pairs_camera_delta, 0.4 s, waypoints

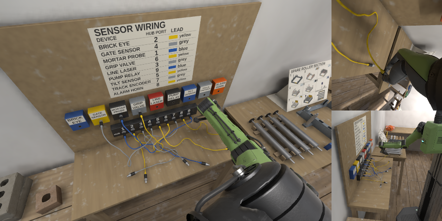R 324 123 808, 53 85 4, 42 -30 86, 3, tips 14 34 124, 17 59 126, 7 45 63, -10 43 55. Base. Head -34 46. Camera 1625, 0 -70 -72

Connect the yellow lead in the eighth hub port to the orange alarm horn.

position x=+6 y=-45 z=+1 rotation rx=-9.4 ry=-15.9 rz=-18.6 grip=-3 thumb thumb_x=+3 thumb_y=+18 thumb_z=-6 index index_x=+2 index_y=-18 index_z=-7 middle middle_x=+0 middle_y=+0 middle_z=+0 ring ring_x=+0 ring_y=+0 ring_z=+0 | base forward=+0 left=+0 turn_left=+0.0
